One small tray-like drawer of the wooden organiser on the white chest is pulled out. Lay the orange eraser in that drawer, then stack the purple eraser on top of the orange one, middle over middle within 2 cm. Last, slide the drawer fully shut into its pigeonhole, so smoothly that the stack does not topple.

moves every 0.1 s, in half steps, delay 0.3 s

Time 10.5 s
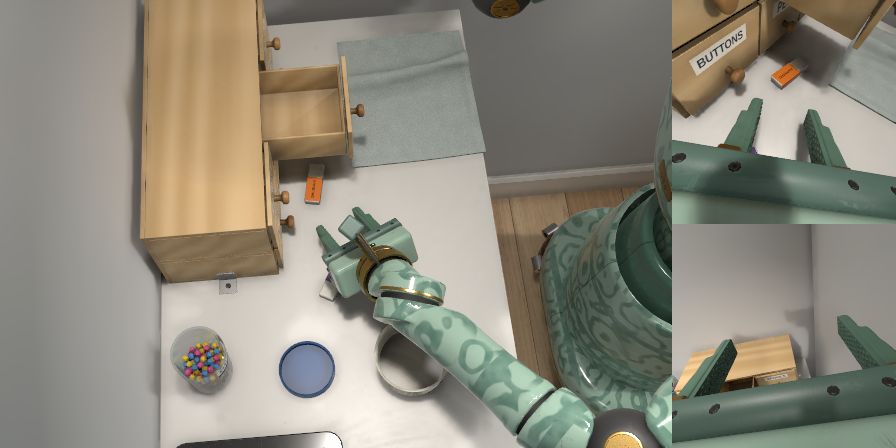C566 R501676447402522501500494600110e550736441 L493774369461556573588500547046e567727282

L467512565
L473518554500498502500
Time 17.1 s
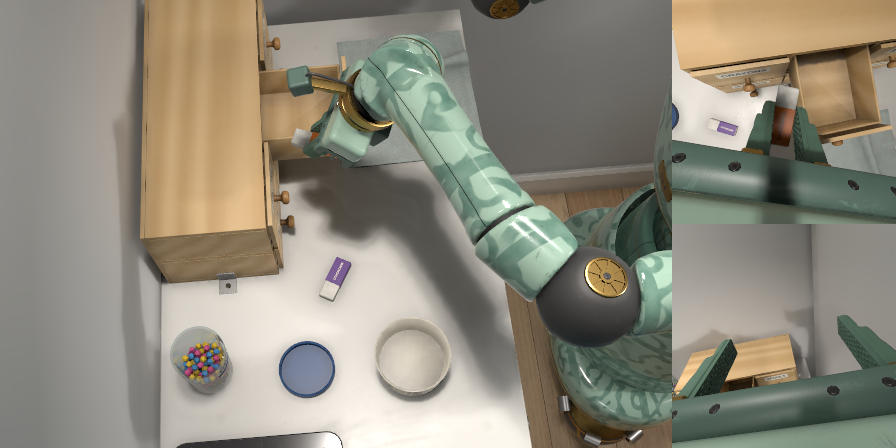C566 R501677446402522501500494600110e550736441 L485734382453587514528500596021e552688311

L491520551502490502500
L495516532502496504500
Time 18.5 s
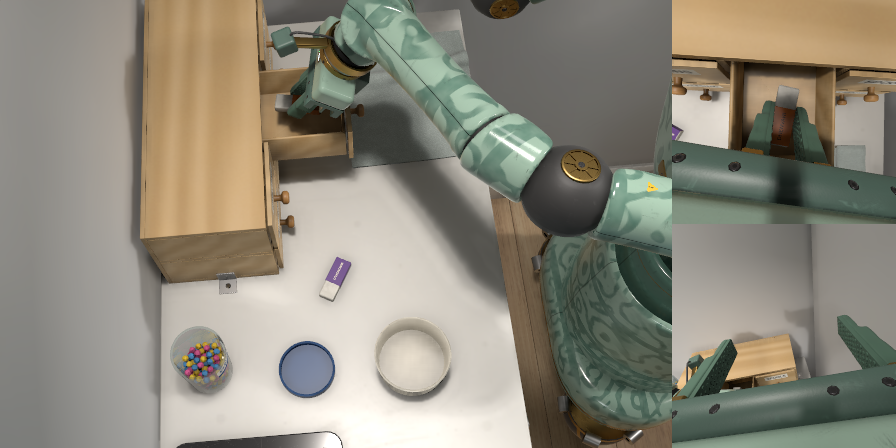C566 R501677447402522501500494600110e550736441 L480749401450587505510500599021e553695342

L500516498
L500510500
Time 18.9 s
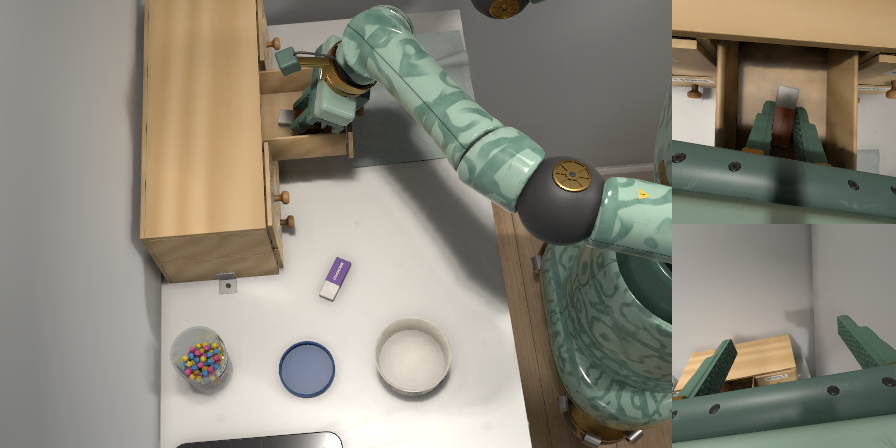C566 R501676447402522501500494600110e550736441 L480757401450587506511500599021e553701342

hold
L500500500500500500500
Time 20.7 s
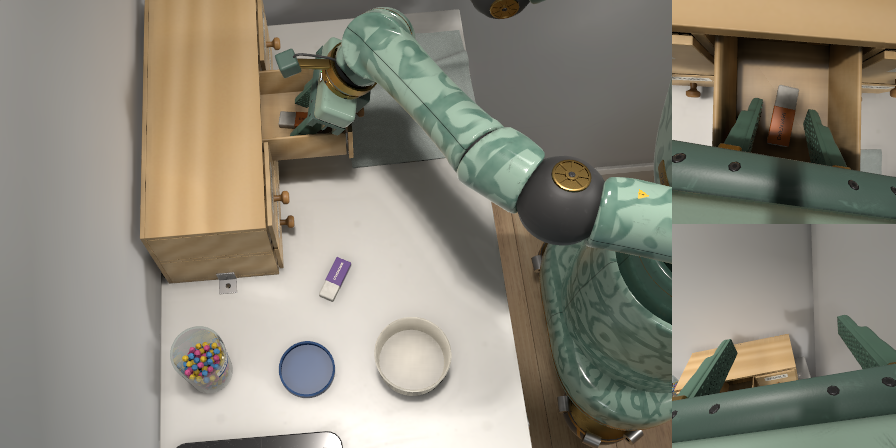C566 R501676447402522501500494600110e550736441 L480758401451587505511500599046e553701342

L528422459497472506500
L540436438497468506500
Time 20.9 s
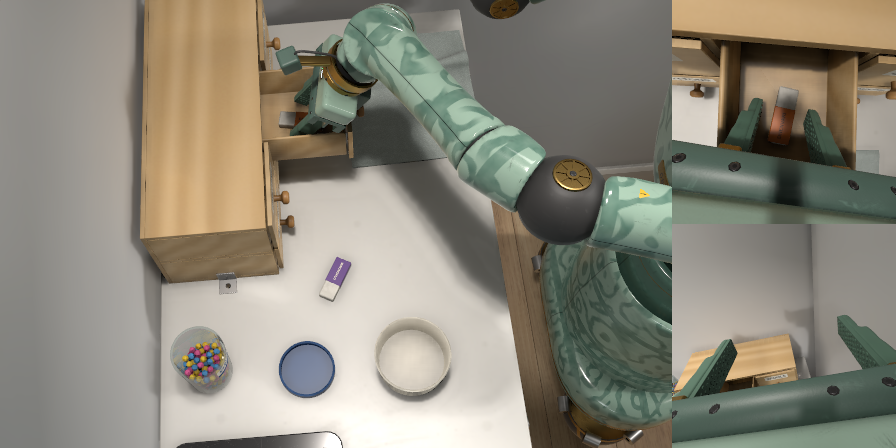C566 R501677447402522501500494600110e550736441 L480755401450587504509500600046e553699342

L546458424500466504500
L547480416498466504500
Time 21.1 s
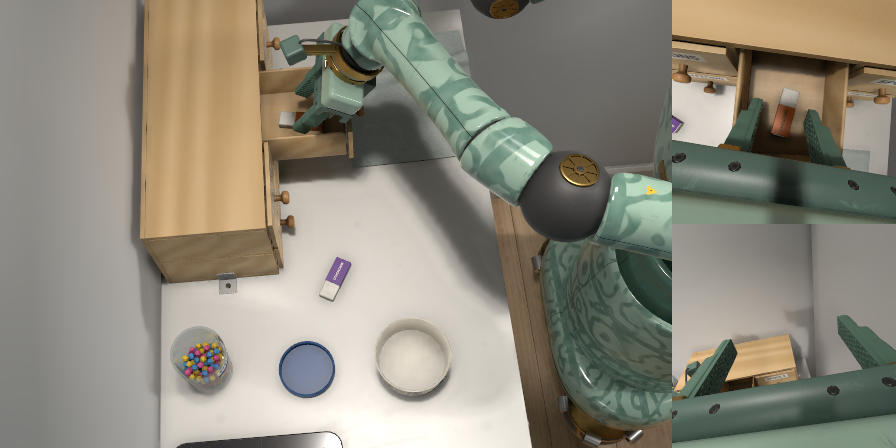C566 R501677447402522501500494600110e550736441 L482747399449586500501500600046e553694340

L543502412498466504500
L539520413498464504500
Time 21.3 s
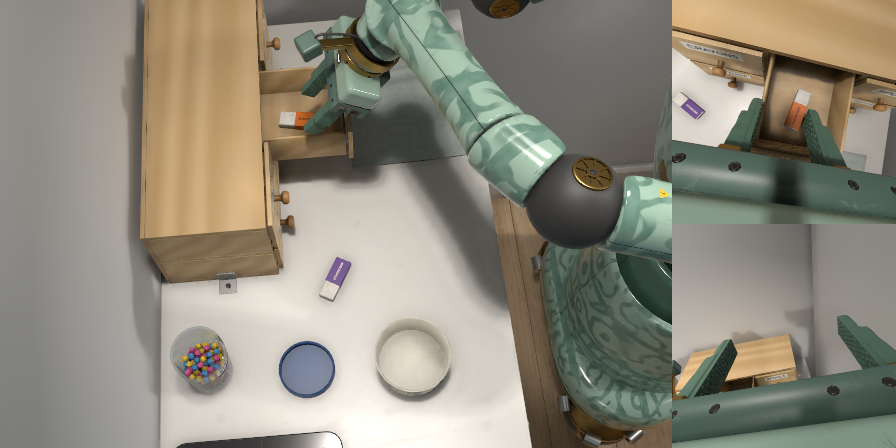C566 R501677447402522501500494600110e550736441 L486739393447584493490501599046e553687334

L530538419498466504500
L518554423498466504500
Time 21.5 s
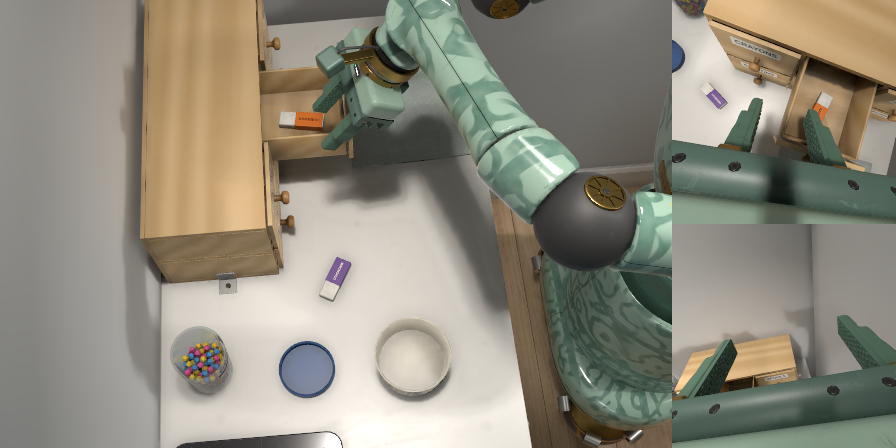C566 R501677446402522501500494600110e550736441 L491737384446583486477501597046e553682327

L507570432498466504500
L496582441497466506500
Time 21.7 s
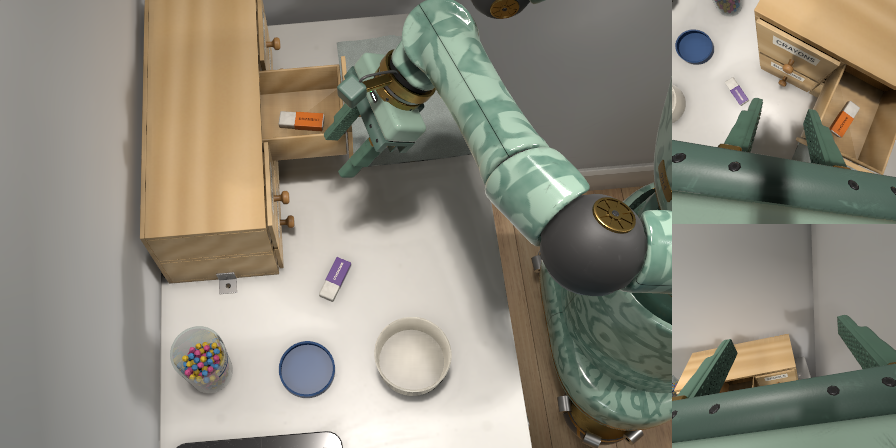C566 R501677447402522501500494600110e550736441 L495739374447582479464501593046e553681320

L489582453498470504500e491542509
L487574467498478504500e492538515
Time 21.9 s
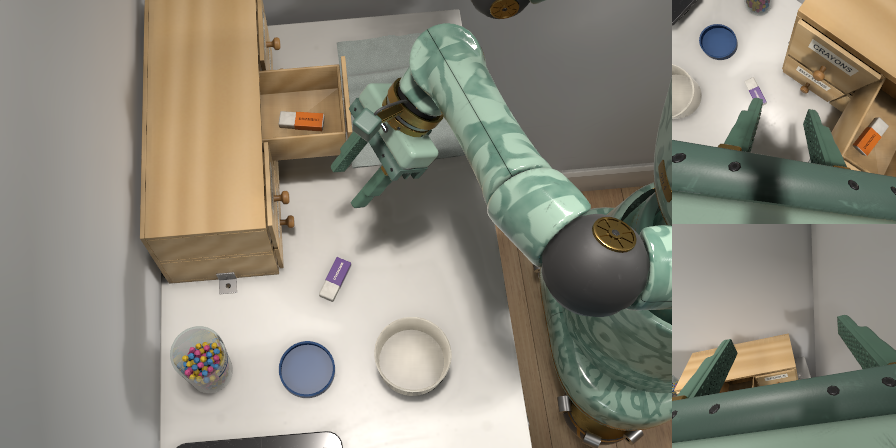C566 R501676447402522501500494600110e550736441 L497744366448581472453501588046e553683316

L488556477500486504500e495534510
L491536487
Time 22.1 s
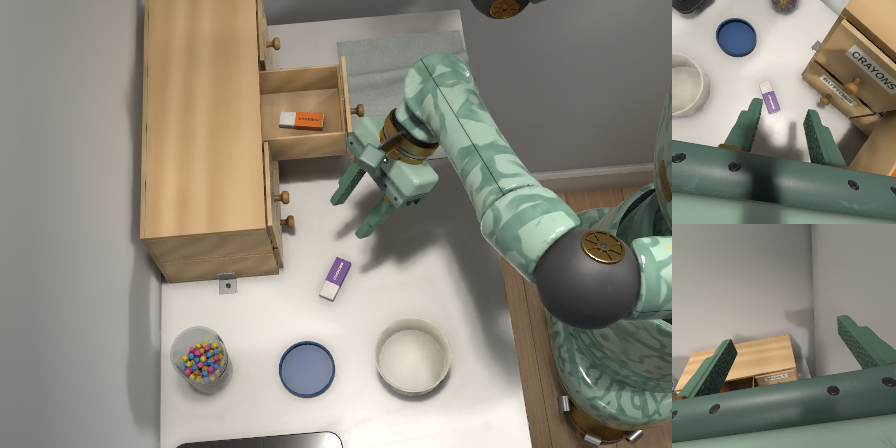C566 R501676446402522501500494600110e550736441 L497753359451580464442500581046e552688315

L495522493500498500500
hold
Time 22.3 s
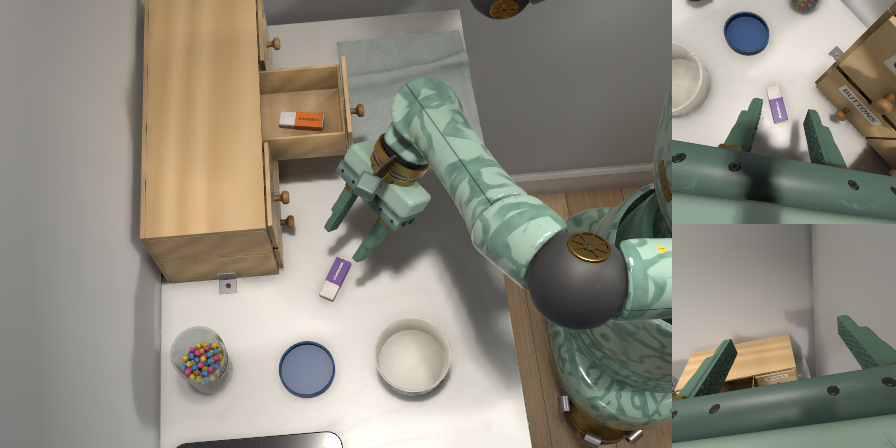C566 R501677447402522501500494600110e550736441 L495762355454579459435501576046e551692317

hold
hold
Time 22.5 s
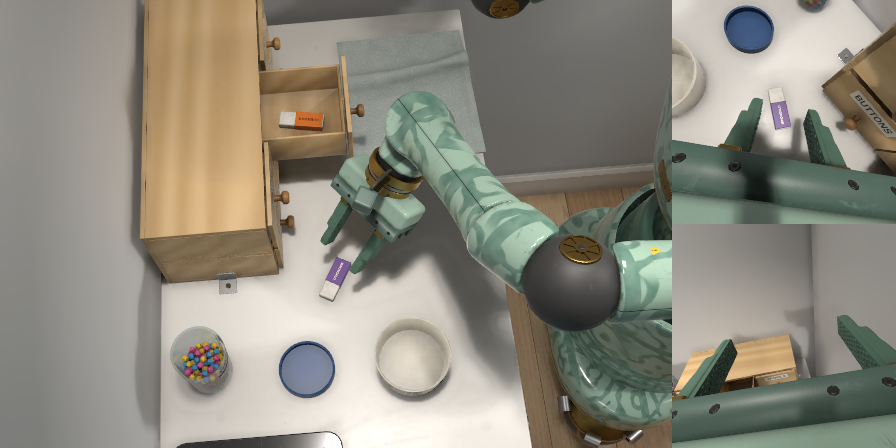C566 R501676447402522501500494600110e550736441 L494767354454578458433500574046e551695317

L500500498500500500507
L497514494
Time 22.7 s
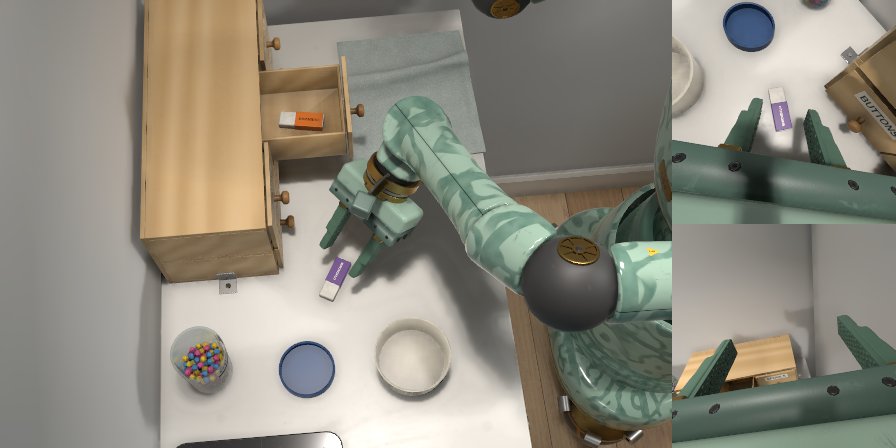C566 R501677447402522501500494600110e550736441 L494768353454578458432500574046e551696317

L493530489500498500500
L491540487502496500500
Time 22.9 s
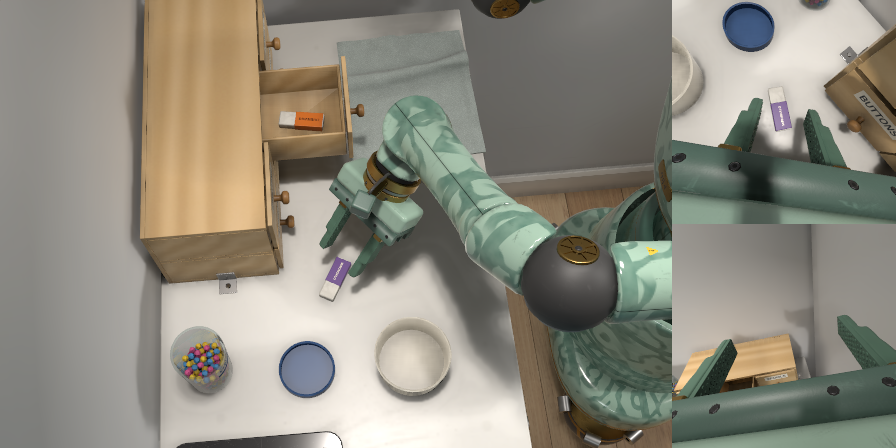C566 R501677447402522501500494600110e550736441 L494768353454578458432500574046e551696317

L491542489502496500500
L493534491
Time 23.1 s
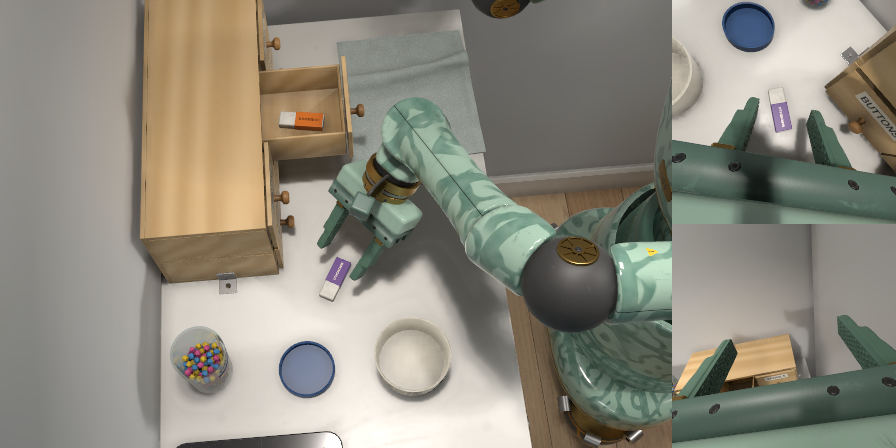C566 R501676447402522501500494600110e550736441 L493769353454578458432500574053e551697317

L496524496
L500512498500500500500
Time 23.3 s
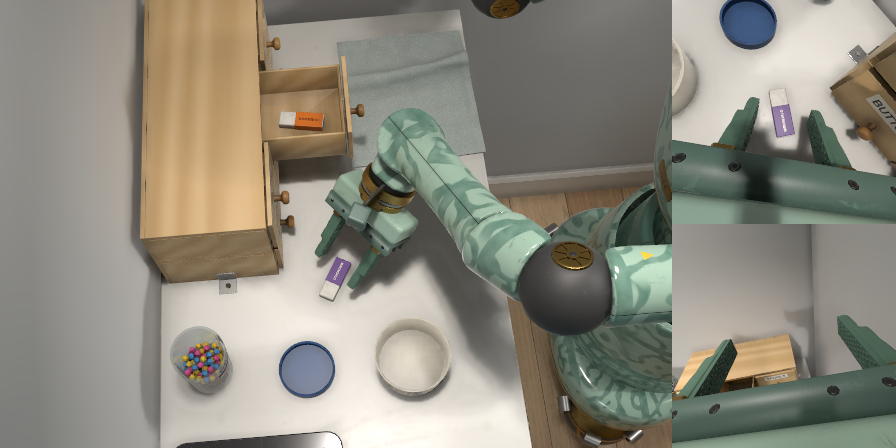C566 R501677447402522501500494600110e550736441 L492774351455579458431500573053e551700317

hold
hold
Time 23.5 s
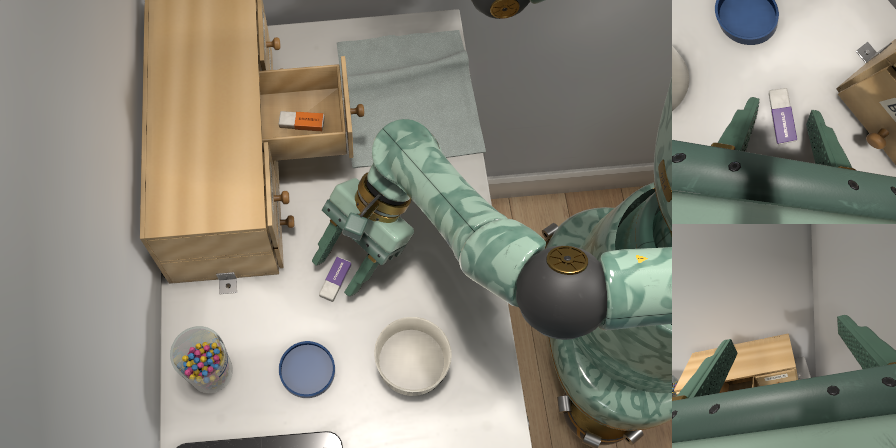C566 R501677447402522501500494600110e550736441 L491778350456579457430500572053e551703318

hold
L500498500500500500463
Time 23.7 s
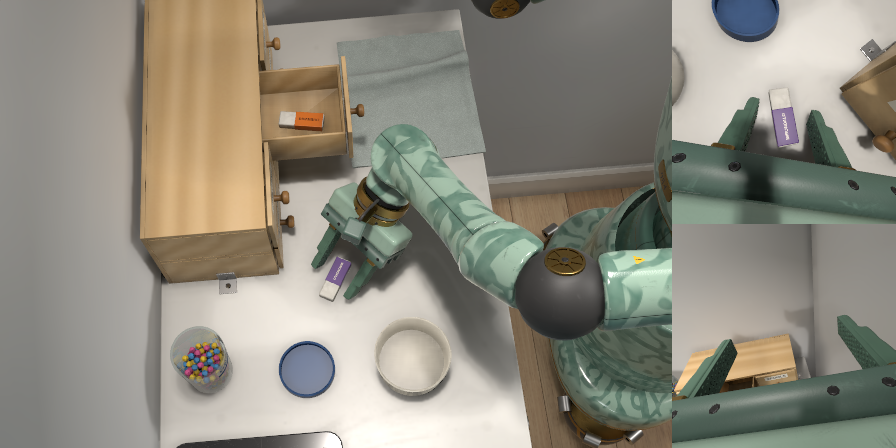C566 R501677447402522501500494600110e550736441 L491780350456579457430500572053e551704318

hold
hold
hold
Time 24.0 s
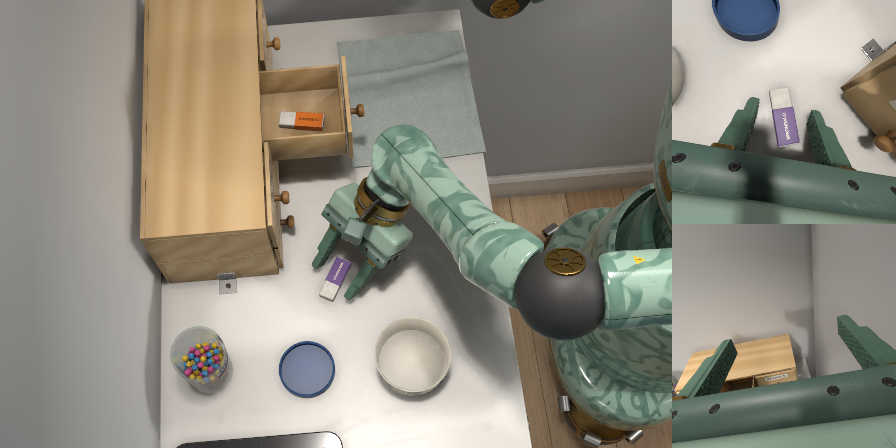C566 R501677447402522501500494600110e550736441 L491780350456579457430500572053e551704318

L502490500
L502470500500504500493
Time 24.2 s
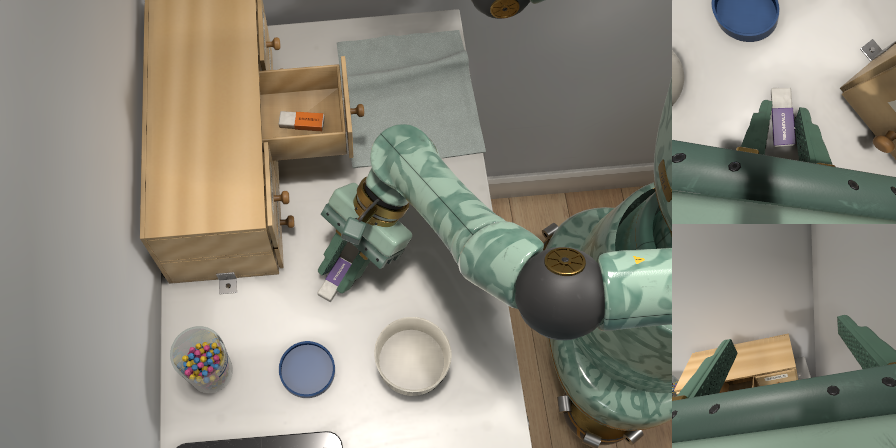C566 R501677447402522501500494600110e550736441 L491780350456579457430500572021e551704318

L500444502500512500504
L497418506500522500500
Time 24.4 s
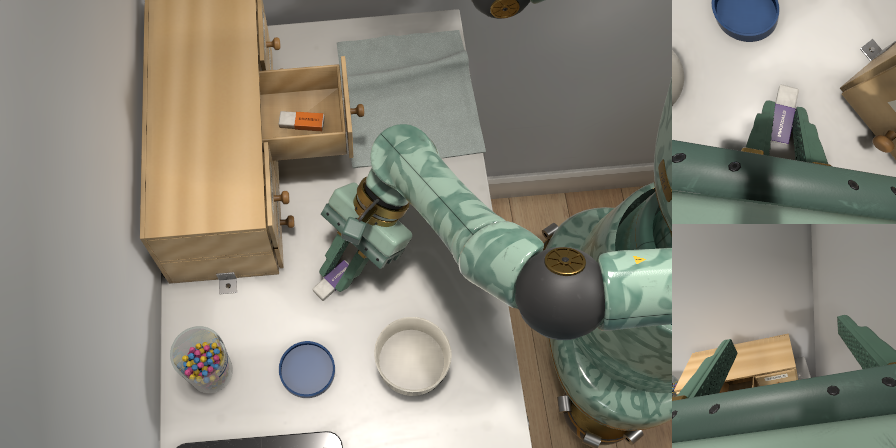C566 R501677447402522501500494600110e550736441 L491780350456579457430500572021e551704318

L497408512500530500500
L496406524500532500500
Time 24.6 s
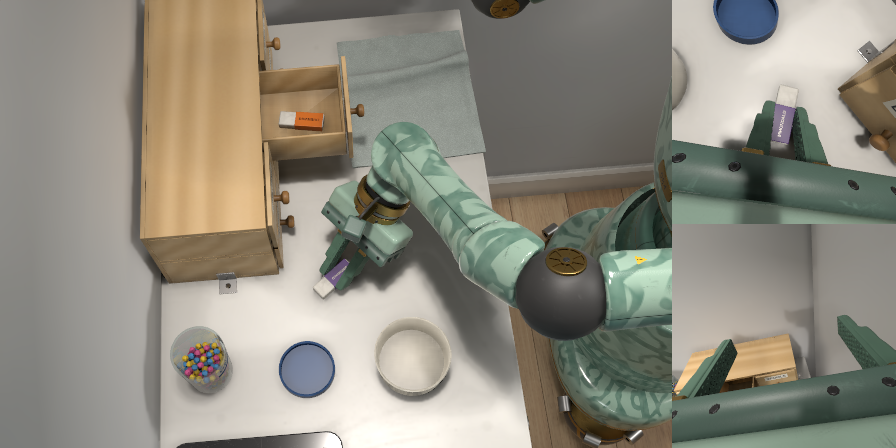C566 R501677447402522501500494600110e550736441 L491777350455579458431500573021e551702317

L494416538500532500500
L491424549498534500500
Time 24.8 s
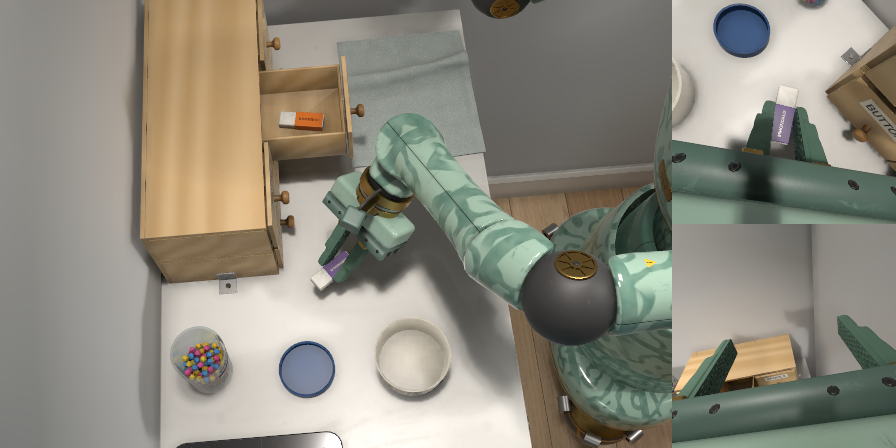C566 R501677447402522501500494600110e550736441 L491768351452579462437500578021e551696314

L488432559498534500500
L487444567500534500500
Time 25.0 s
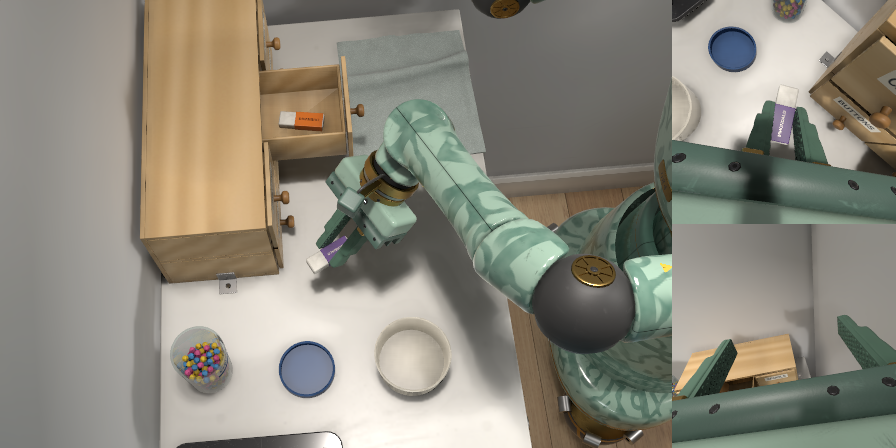C566 R501676446402522501500494600110e550736441 L490758353447579468448500585021e552690310

L486452575502534500500
L486460583500534502500
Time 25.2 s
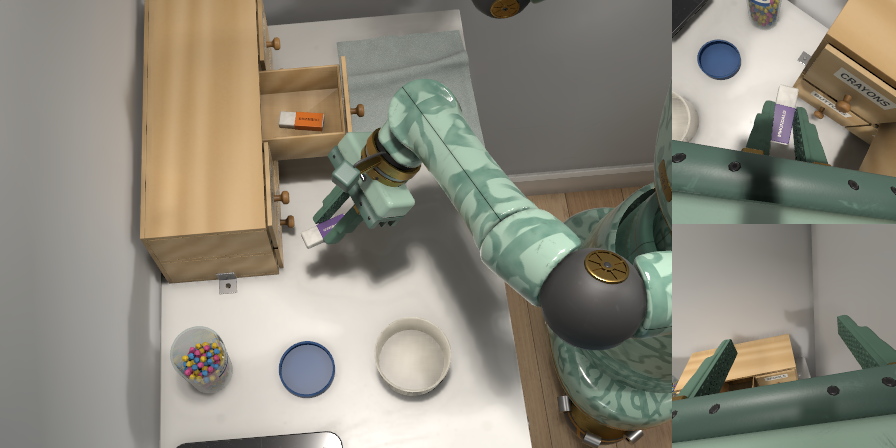C566 R501677447402522501500494600110e550736441 L489750358444579475459500591021e553685311

L483466589500534502500
L482472595500534500500
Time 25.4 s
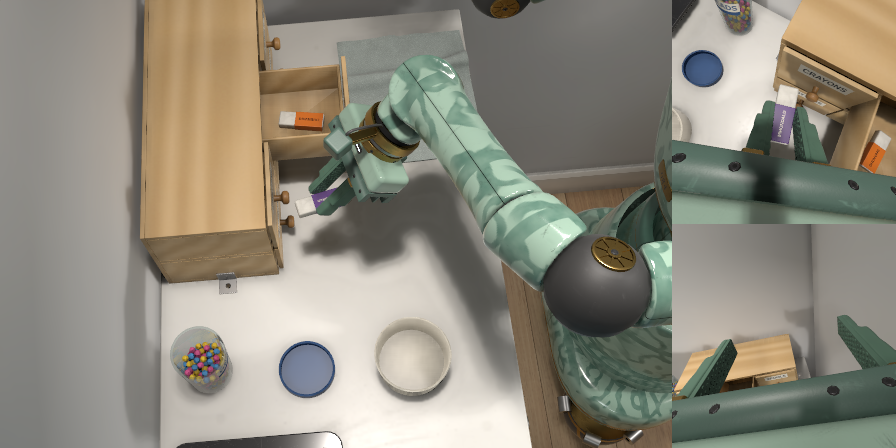C566 R501677447402522501500494600110e550736441 L487743366441579482472501596021e553683313

L485476593502530500500
L485484585502526502500
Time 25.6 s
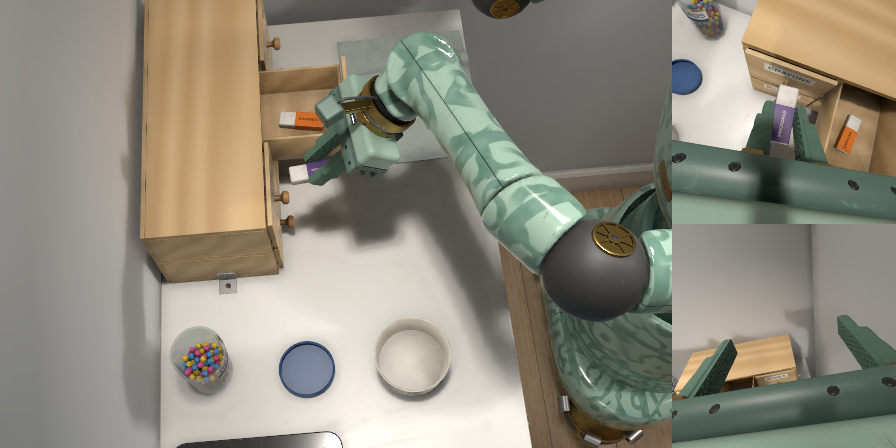C566 R501677446402522501500494600110e550736441 L486739375439579490484500599021e553682317

L489490567500518502500
L493494546
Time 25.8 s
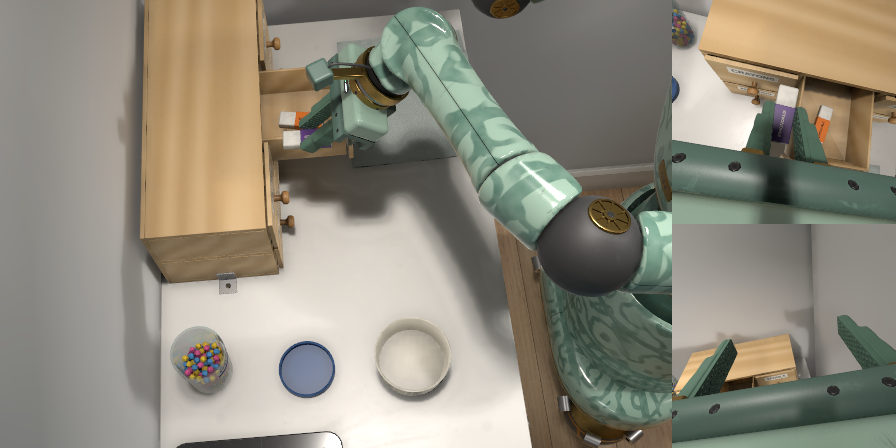C566 R501677447402522501500494600110e550736441 L484736385439579498497501600021e553683323

L495496526
hold
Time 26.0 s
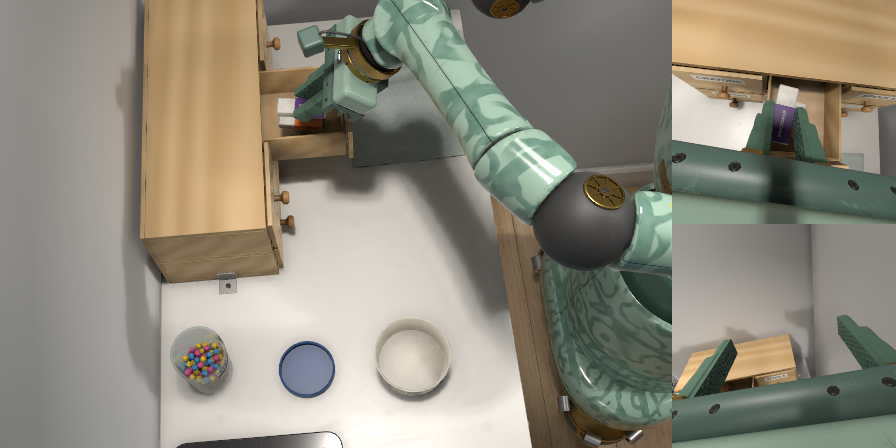C566 R501677447402522501500494600110e550736441 L482734395439579504507500600021e553684330

hold
hold
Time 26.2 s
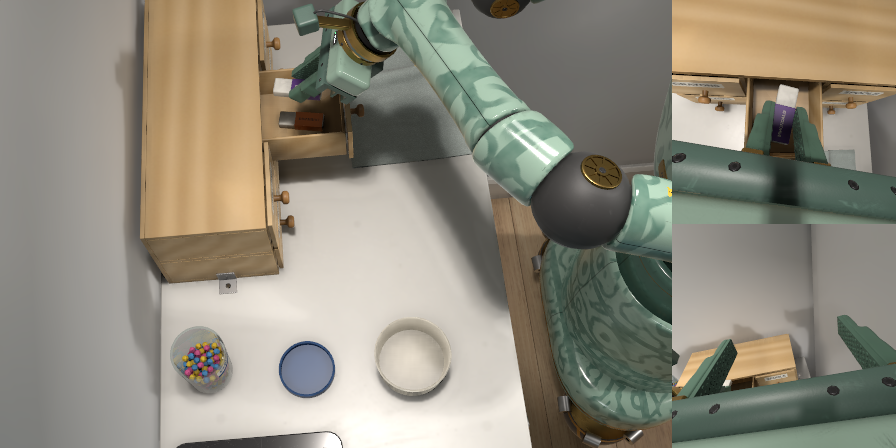C566 R501677447402522501500494600110e550736441 L481733400439579506510501599021e553685335

hold
L500518500500502500500
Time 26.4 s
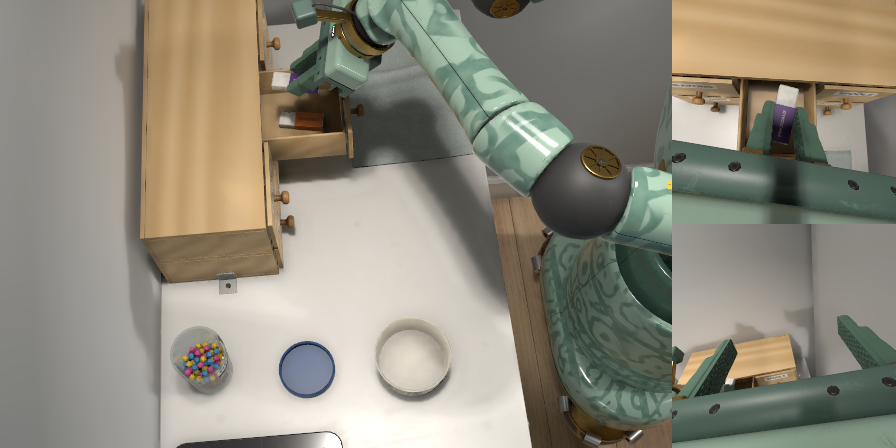C566 R501677447402522501500494600110e550736441 L481733401439579506510500599021e553685337

L500538500
L500556498
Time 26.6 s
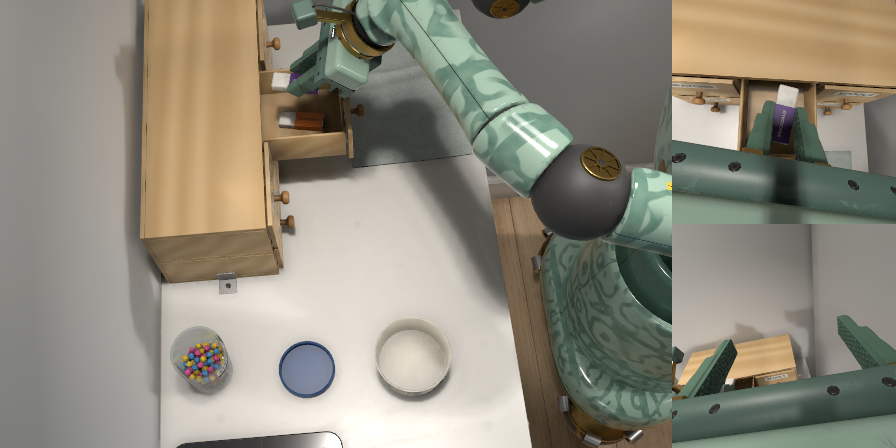C566 R501677446402522501500494600110e550736441 L481733401439579506510500599021e553685337

L500564498
L500560500
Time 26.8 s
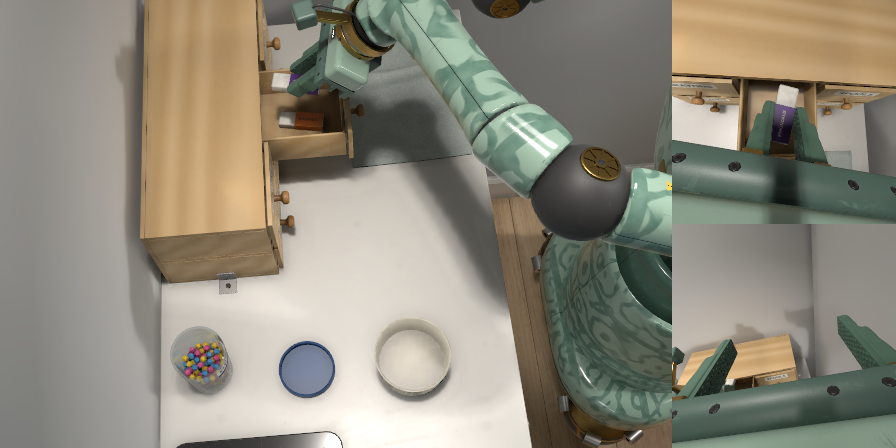C566 R501676447402522501500494600110e550736441 L481735401439579506511500599021e553686336

L500548500
L500532500
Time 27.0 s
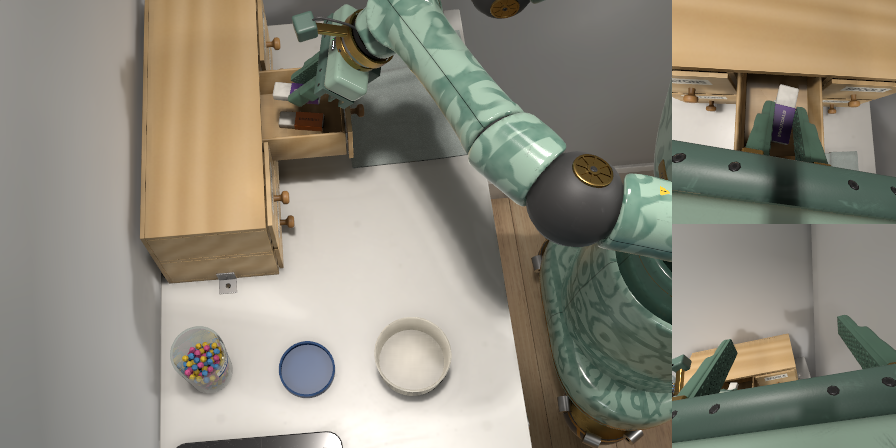C566 R501677447402522501500494600110e550736441 L480741401439579506511500599021e552689336

L502522500
L502514500
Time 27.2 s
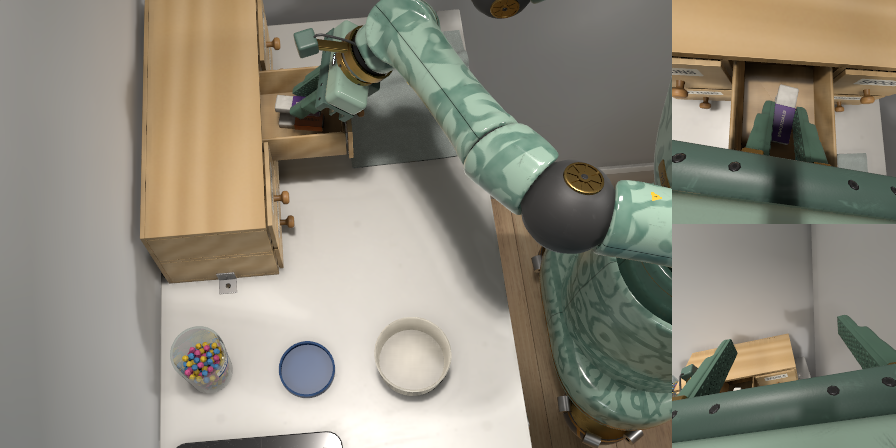C566 R501677447402522501500494600110e550736441 L480748401439579506511500599021e552693336

L502510500
hold
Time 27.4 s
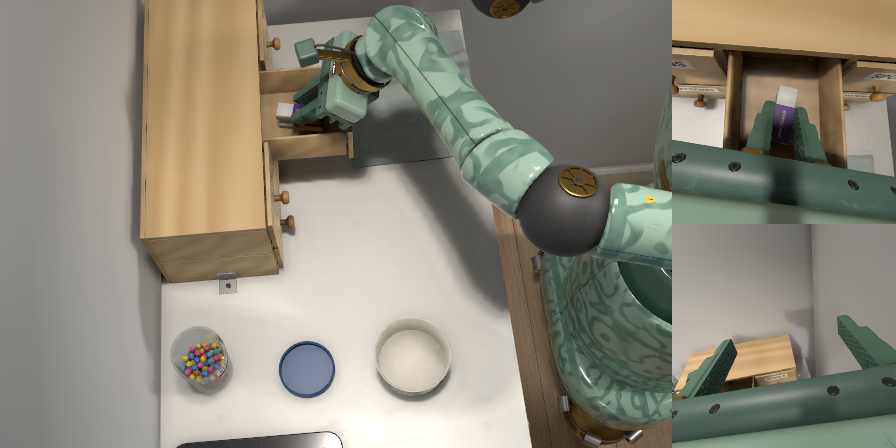C566 R501677447402522501500494600110e550736441 L480752401439579507511500599021e552696337

hold
hold
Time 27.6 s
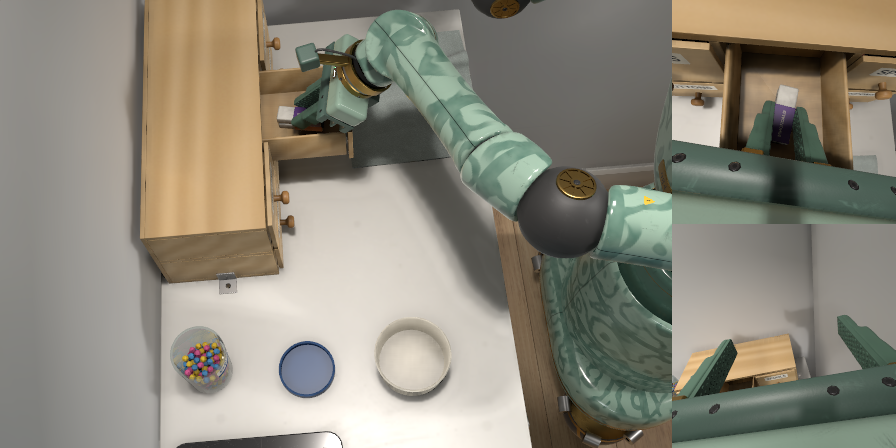C566 R501676447402522501500494600110e550736441 L480754401439579507511500599021e552697337

L500500500500500500500
hold
